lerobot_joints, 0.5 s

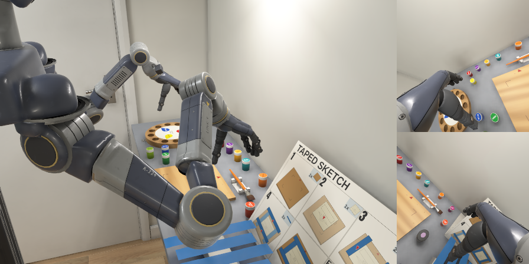R joints 43 68 -64 110 45 -97 47, 508 -171 240, 0 0 -100, 100 0 0, 96, tips 15 -12 123, 21 106 124, 4 106 125, -13 107 122, -28 104 102. L joints 47 57 -46 100 39 -98 19, 542 275 241, 0 0 -100, -100 0 0, 96, tips 15 12 123, 21 -106 124, 4 -106 125, -13 -107 122, -28 -104 102. Torso joints 613. Base. Camera 44 -826 673, 44 80 -41, 87 -49 -2
{"right_j1.pos": 43.2, "right_j2.pos": 67.9, "right_j3.pos": -64.2, "right_j4.pos": 109.8, "right_j5.pos": 44.7, "right_j6.pos": -97.3, "right_j7.pos": 47.1, "right_grip.pos": 100, "right_thumb_x.pos": 15.0, "right_thumb_y.pos": -12.0, "right_thumb_z.pos": 123.1, "right_index_x.pos": 21.1, "right_index_y.pos": 105.6, "right_index_z.pos": 124.2, "right_middle_x.pos": 3.9, "right_middle_y.pos": 106.3, "right_middle_z.pos": 125.3, "right_ring_x.pos": -12.5, "right_ring_y.pos": 106.7, "right_ring_z.pos": 121.6, "right_little_x.pos": -28.1, "right_little_y.pos": 104.3, "right_little_z.pos": 102.2, "left_j1.pos": 46.9, "left_j2.pos": 57.4, "left_j3.pos": -45.8, "left_j4.pos": 100.2, "left_j5.pos": 39.4, "left_j6.pos": -97.8, "left_j7.pos": 18.9, "left_grip.pos": 100, "left_thumb_x.pos": 15.1, "left_thumb_y.pos": 12.0, "left_thumb_z.pos": 123.1, "left_index_x.pos": 21.1, "left_index_y.pos": -105.7, "left_index_z.pos": 124.2, "left_middle_x.pos": 4.0, "left_middle_y.pos": -106.2, "left_middle_z.pos": 125.3, "left_ring_x.pos": -12.5, "left_ring_y.pos": -106.9, "left_ring_z.pos": 121.5, "left_little_x.pos": -28.1, "left_little_y.pos": -104.4, "left_little_z.pos": 102.2, "t1.pos": 613.1, "forward.pos": 0.0, "left.pos": 0.0, "turn_left.pos": 0.0}

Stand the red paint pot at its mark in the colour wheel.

{"right_j1.pos": 43.1, "right_j2.pos": 68.1, "right_j3.pos": -64.1, "right_j4.pos": 110.6, "right_j5.pos": 44.6, "right_j6.pos": -97.9, "right_j7.pos": 47.7, "right_grip.pos": 100, "right_thumb_x.pos": 14.9, "right_thumb_y.pos": -12.0, "right_thumb_z.pos": 123.1, "right_index_x.pos": 21.1, "right_index_y.pos": 105.6, "right_index_z.pos": 124.3, "right_middle_x.pos": 3.9, "right_middle_y.pos": 106.3, "right_middle_z.pos": 125.3, "right_ring_x.pos": -12.6, "right_ring_y.pos": 106.7, "right_ring_z.pos": 121.6, "right_little_x.pos": -28.2, "right_little_y.pos": 104.3, "right_little_z.pos": 102.2, "left_j1.pos": 47.4, "left_j2.pos": 57.1, "left_j3.pos": -45.7, "left_j4.pos": 101.0, "left_j5.pos": 39.6, "left_j6.pos": -98.1, "left_j7.pos": 18.9, "left_grip.pos": 100, "left_thumb_x.pos": 15.1, "left_thumb_y.pos": 12.0, "left_thumb_z.pos": 123.1, "left_index_x.pos": 21.1, "left_index_y.pos": -105.7, "left_index_z.pos": 124.2, "left_middle_x.pos": 4.0, "left_middle_y.pos": -106.2, "left_middle_z.pos": 125.3, "left_ring_x.pos": -12.5, "left_ring_y.pos": -106.9, "left_ring_z.pos": 121.5, "left_little_x.pos": -28.1, "left_little_y.pos": -104.4, "left_little_z.pos": 102.2, "t1.pos": 613.1, "forward.pos": 43.1, "left.pos": -31.6, "turn_left.pos": -3.3}
